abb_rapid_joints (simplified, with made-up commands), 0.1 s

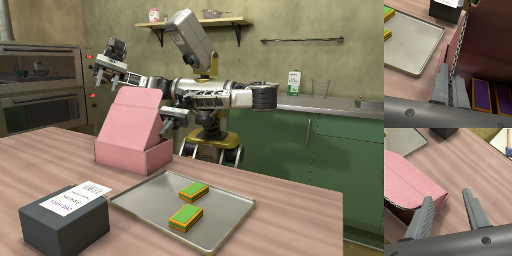R joints 115 59 -81 112 -92 72 6, 495 -185 1097, 68 31 -66, 65 -68 35, 41. L joints 98 23 -97 123 -152 95 102, 492 31 960, 91 -2 -40, -1 -100 3, 2. Torso joints 289. Base. Camera 1175 454 1201, -88 -40 -27, -42 91 1
T_ROB_R: MoveAbsJ [115.3,58.8,-81.3,112.1,-91.9,71.6,6.3], v10, fine, tool0;
T_ROB_R: g_MoveTo 41.2;
T_ROB_L: MoveAbsJ [97.6,23.2,-96.7,123.3,-151.5,94.6,101.7], v10, fine, tool0;
T_ROB_L: g_MoveTo 2.4;
Set_torso [288.9];
Set_base [0.0,0.0,0.0];

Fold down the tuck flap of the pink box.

T_ROB_R: MoveAbsJ [115.7,53.4,-80.1,105.5,-86.9,73.4,-4.7], v300, fine, tool0;
T_ROB_R: g_MoveTo 46.2;
T_ROB_L: MoveAbsJ [97.5,23.2,-96.7,123.1,-151.3,94.5,101.7], v20, fine, tool0;
T_ROB_L: g_MoveTo 4.6;
